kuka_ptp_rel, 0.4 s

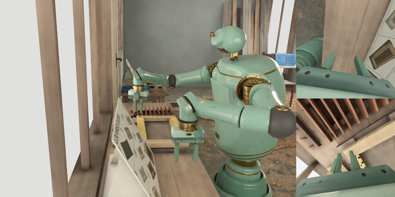R joints 79 38 -58 92 119 -132 23, 563 -232 75, 2 2 -100, -94 33 -1, 24. L joints 93 81 -82 127 122 -108 -10, 400 362 84, 0 0 -100, 100 1 0, 56. Torso joints 228. Base. Camera 598 1220 553, -6 -96 -27, -100 6 2

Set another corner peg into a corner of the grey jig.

R: PTP_REL {A1 0.36, A2 -0.74, A3 9.28, A4 -18.17, A5 -4.51, A6 -0.57, A7 -19.41}
L: PTP_REL {A1 -0.07, A2 0.02, A3 -0.02, A4 -0.05, A5 -0.08, A6 0.10, A7 -0.12}
